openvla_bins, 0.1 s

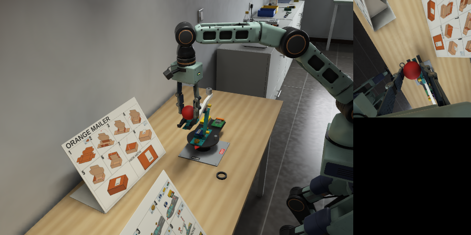R 44 -28 1124, 6 86 51, -82 -25 52, 52. Base. Camera 865, -4 -86 -50

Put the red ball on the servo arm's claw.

127 131 130 128 129 129 92 128 128 128
